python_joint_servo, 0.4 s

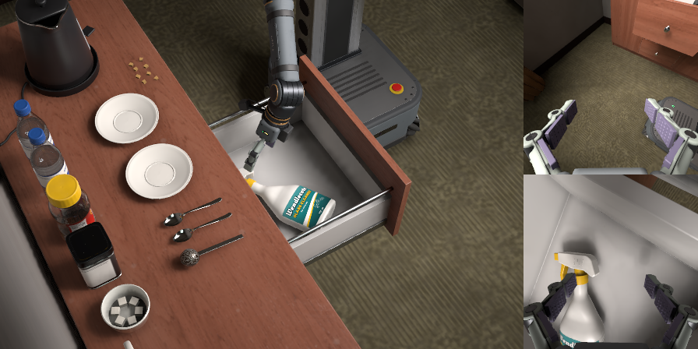R joints 15 28 39 9 -56 137, 398 -558 51, -4 -33 -94, -50 82 -27, 106. L joints -14 51 101 89 -53 118, 476 291 290, 45 -58 -68, -81 -59 -2, 106. Torso joints 747. Camera 1393 -1098 1615, -50 27 -82, 50 87 -1
right.servo_j([0.269, 0.489, 0.681, 0.158, -0.982, 2.400])
right.gripper.move(0.106)
left.servo_j([-0.242, 0.890, 1.759, 1.562, -0.919, 2.056])
left.gripper.move(0.106)
torso.move(0.747)

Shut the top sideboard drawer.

right.servo_j([0.127, 0.554, 0.990, 0.231, -1.154, 2.427])
right.gripper.move(0.066)
left.servo_j([-0.245, 0.893, 1.760, 1.564, -0.916, 2.056])
